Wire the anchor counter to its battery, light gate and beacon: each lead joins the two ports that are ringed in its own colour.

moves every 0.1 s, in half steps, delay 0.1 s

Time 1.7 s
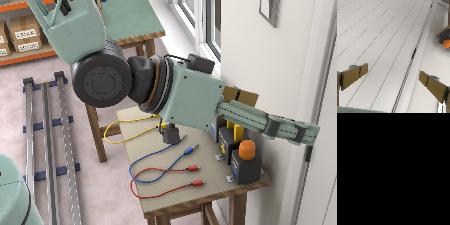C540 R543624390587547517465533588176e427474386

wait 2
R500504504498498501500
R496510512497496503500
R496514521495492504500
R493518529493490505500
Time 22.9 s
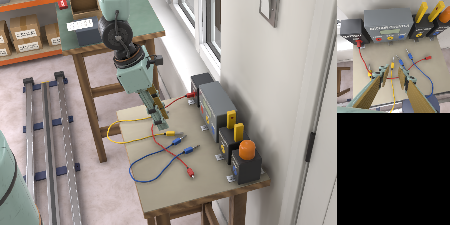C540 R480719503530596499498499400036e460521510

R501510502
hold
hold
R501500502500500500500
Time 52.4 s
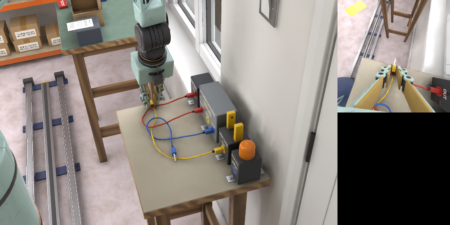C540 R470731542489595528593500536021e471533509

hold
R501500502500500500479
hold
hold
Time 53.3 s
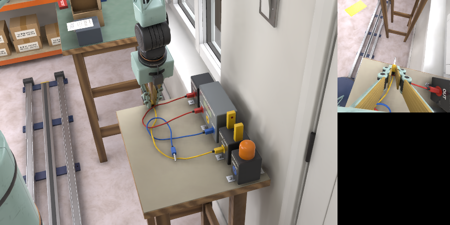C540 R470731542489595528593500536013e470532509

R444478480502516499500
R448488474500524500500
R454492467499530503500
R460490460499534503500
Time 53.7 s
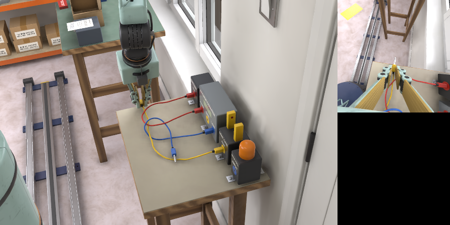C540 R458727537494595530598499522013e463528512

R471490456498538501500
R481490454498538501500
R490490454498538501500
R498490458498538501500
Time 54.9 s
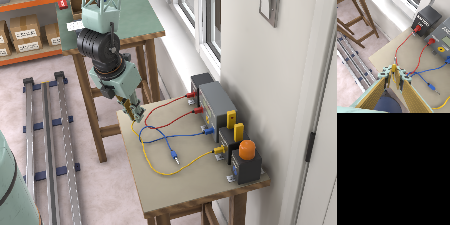C540 R460720510518595525580501440013e464524510

R544490471497540499500
R548492474497540499500
R556494479497538499500
R565494484497538499500
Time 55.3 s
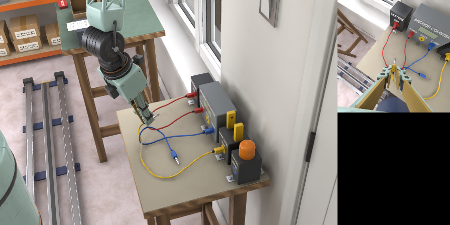C540 R470718504523596518560501420013e467521505

R581496492497538499500
R597502505498536496500
R599512513498530496500
R589522517499524498500
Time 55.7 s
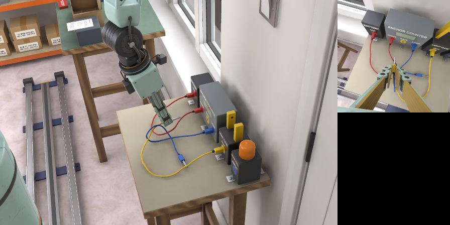C540 R489718503527596511535501406013e472520499

R566526514501514497500
R543526510500506496500
R522516506
R508508503
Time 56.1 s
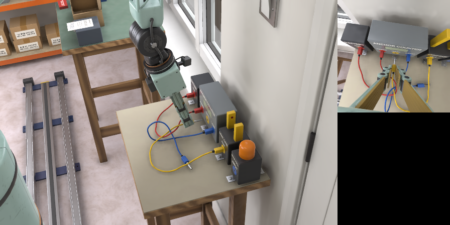C540 R502723506528596508526500403013e476525498

hold
R499500503500500500500
hold
R500500500
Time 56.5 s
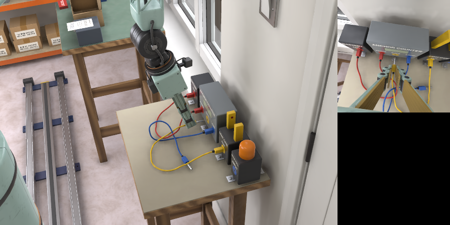C540 R502724506529595508526500403013e476525498

hold
hold
hold
R505500502
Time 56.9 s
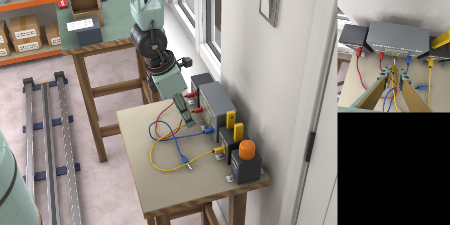C540 R502724506529595508526500404013e476525498

R512502504
R515502505
R515500505
R514498503
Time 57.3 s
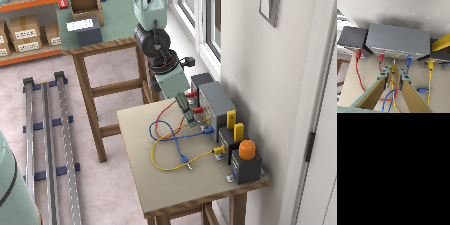C540 R505724507529596507526500404013e477526497

R517500504
R526500506
R532500509
R534500510
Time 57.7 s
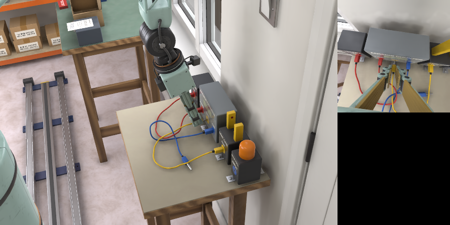C540 R509724508528596507526499404013e479526496

R534500510
R530500509
R515500505
R508502503
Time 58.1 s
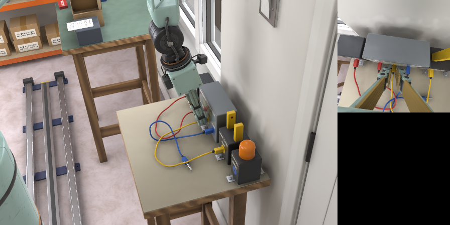C540 R512724509527596507526500404013e480526494

R500502500
R498500501
R500500500
hold
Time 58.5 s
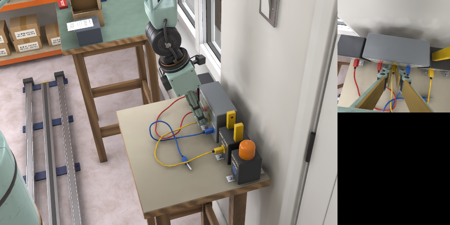C540 R512724509528596508526500404013e480526495

hold
R500500500502500499523
hold
R502500499
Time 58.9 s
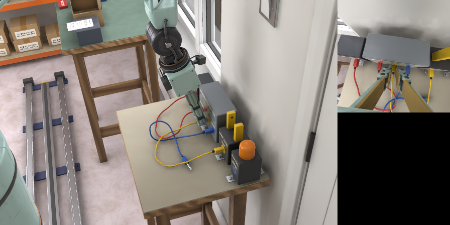C540 R512724509528596509526501404014e480526495

hold
hold
hold
hold
R498500501
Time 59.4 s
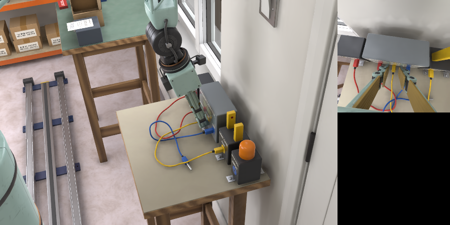C540 R512724509529595508526500404036e480526495

R493486499500502500500
R486462493500506500500
R481452486498514501500
R480466478498526501500
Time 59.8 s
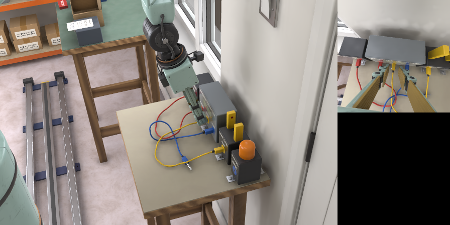C540 R509717507529595507521501402036e476519494

R483486475498534501500
R487494473498538501500
R487498475498538501500
R487500475498538501500
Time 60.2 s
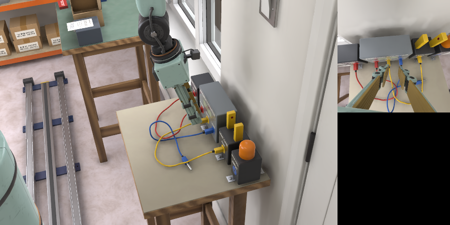C540 R506715502529596499495501400036e473517495

R487502473497536499500
R485500474497536499500
R486502476498536501500
R487500475498536501500
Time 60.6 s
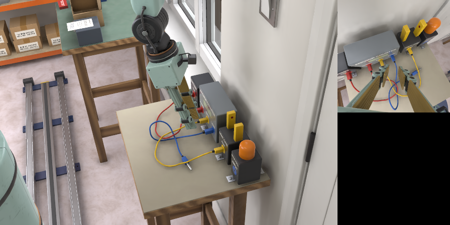C540 R503715497528596491468500405036e472517496

R489502472498538501500
R487500473500538500500
R487502475500536500500
R487500475498536501500
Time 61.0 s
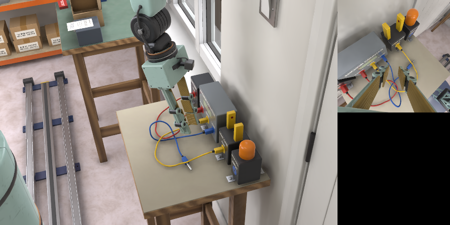C540 R501715491524596484442501418036e472517496

R487502475498536501500
R489502472498536501500
R489504472498536501500
R489506472498536501500
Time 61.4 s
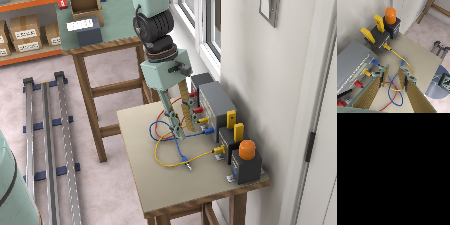C540 R498716485519596477422500437036e473518496

R486508471500534500500
R488512470500532500500
R491518473500524500500
R495522478499514503500
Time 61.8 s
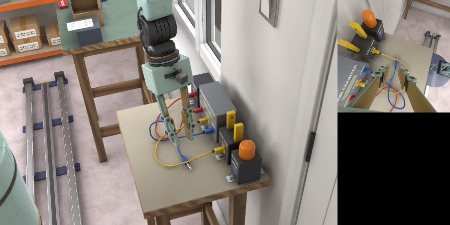C540 R496718480513596474410501457036e476520494

R498518484499506503500
R500510494500502500500
hold
hold
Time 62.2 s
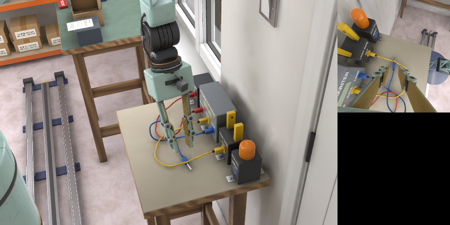C540 R495721477512596473409500459036e478522494

R500500500
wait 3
R500500500500500500485
R500504500
R501524497500498500500
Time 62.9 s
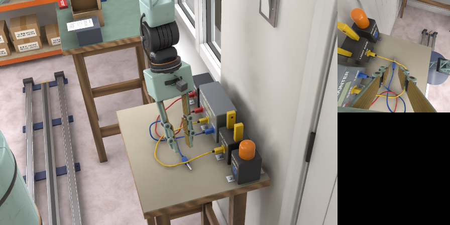C540 R495721477512596473409500459034e478523494

R502542495500496500500
R503544492
R503534492
R504520494
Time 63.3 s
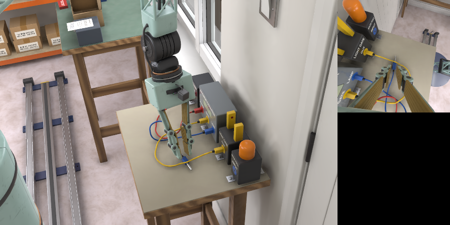C540 R496730476512596473409500458021e482531496

R504510498
hold
hold
hold
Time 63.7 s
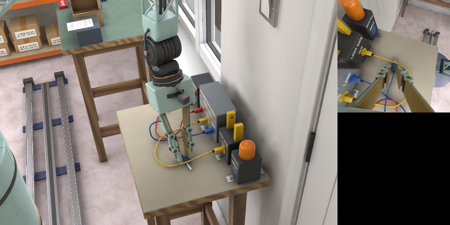C540 R496731476512596474409500458021e483532496

R500500500500500500479
hold
hold
hold
hold
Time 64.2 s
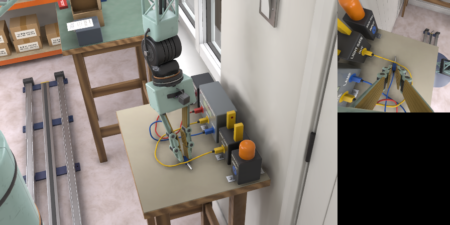C540 R496731476512596474409500458013e483532496

hold
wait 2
R491500521
R485496541
R482486546497498499500
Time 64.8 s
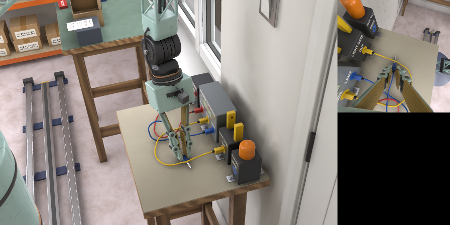C540 R495731480512596474409500458013e481532498

R486472538500496500500
R495448515503488501500
R507434491501478502500
R513454473501472502500
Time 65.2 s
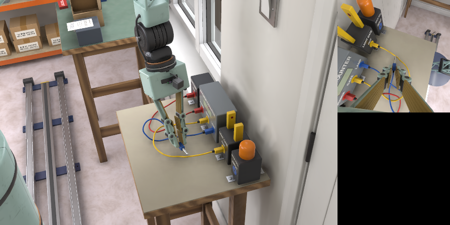C540 R494720484515596475414500449013e474522498

R516482465498468501500
R518498465498466501500
R518500465500466500500
R518500465499466498500
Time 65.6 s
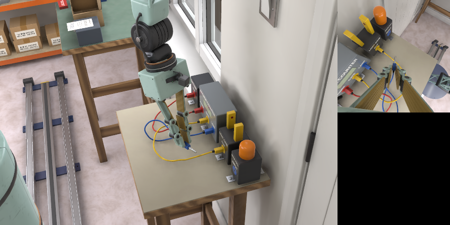C540 R497718476520596480429500429013e478519491

R518500465499462498500
R517500463500462500500
R520500464500462500500
R518502465500462500500
